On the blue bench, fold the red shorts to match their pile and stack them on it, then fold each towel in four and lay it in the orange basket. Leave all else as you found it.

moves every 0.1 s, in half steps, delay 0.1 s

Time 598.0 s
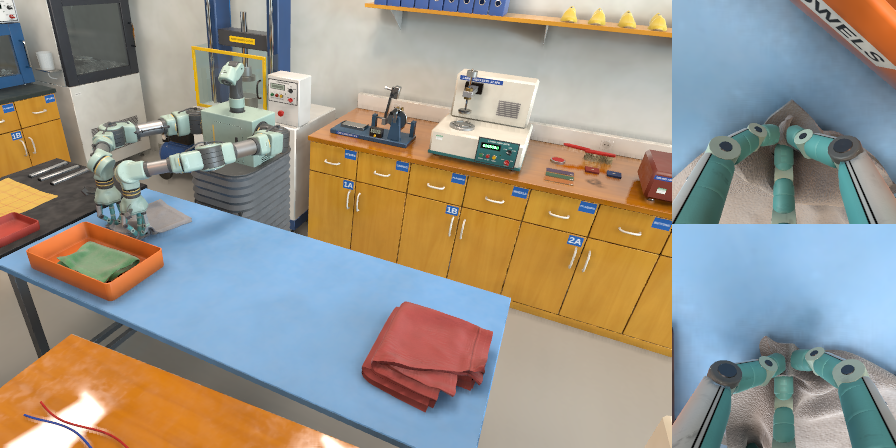C530 R300731639500600499562501578007t500495645i511508646m487507645e283668708 L331729621500600500422500438007t500511647i510494647m490494647e398660642

Lt500503500i502499499m498499499
Lm499499499
Lt500503500i502498500m498498500
Lt500502500i502499500
Lt500504500i504498500m496497500
L504496501m497498500
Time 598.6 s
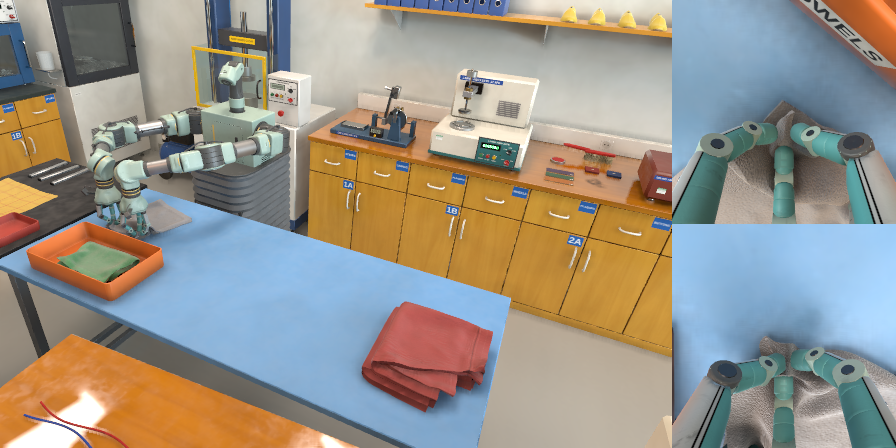C530 R300731639500600499562501578007t500495645i511508646m487507645e283668708 L331729621500600500422500438015t500516646i513492646m487493646e398660642

hold
hold
Lt500503500i502498500m497498500
L503496503
hold
hold
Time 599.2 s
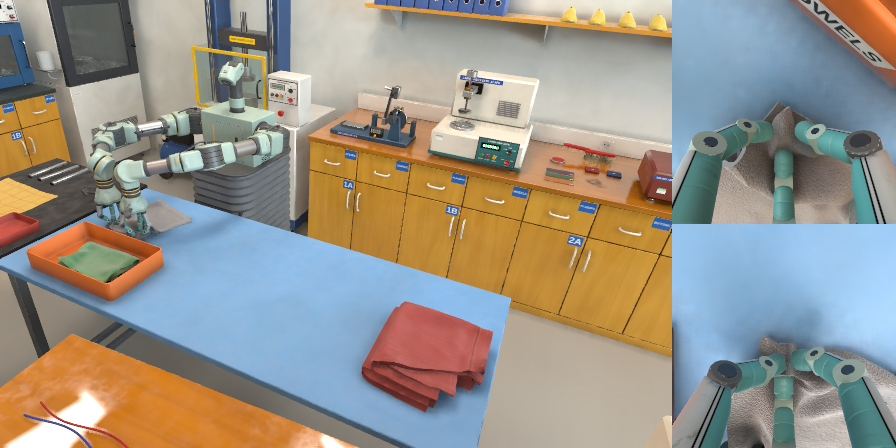C530 R300731639500600499562501578007t500495645i511508646m487507645e283668708 L331729621500600500422500438024t500521647i517490646m483490646e398660642

L503496503500498500500t500503500i503498500m497498500
L503492503500496500500
L501486504500492500500t500504500i504498500m496498500
L499478504500490500500t500504500i504498500m496498500
L497472505500490500500t500504500i504498500m496498500
L498472507500488500500t500505500i504498500m495497500
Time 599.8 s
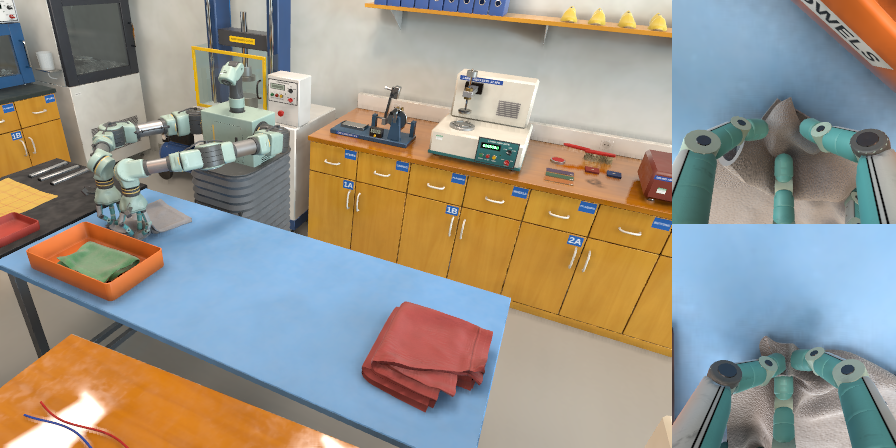C530 R300731639500600499562501578007t500495645i511508646m487507645e283668708 L331728621500600500424500435035t500526647i522487646m478487646e398659643

L498474507502490499500t500504500i504498500
L499482509502490499500t500504500i504498500m496498500
L498486507500492500500t500504500i504498500m496498500
L498492507500492500500
L499492504
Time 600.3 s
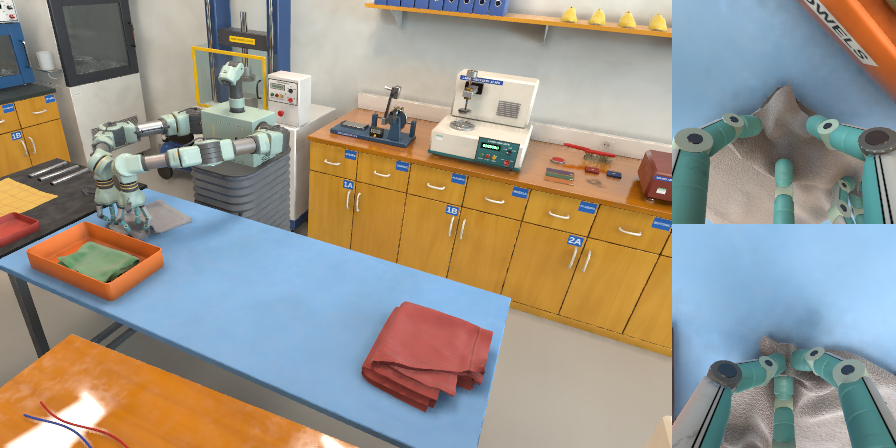C530 R300731639500600499562501578007t500495645i511508646m487507645e283668708 L330724622500600501428501430048t500532647i527484646m473484646e397657644

L501496504500496500500
L501496504
hold
hold
hold
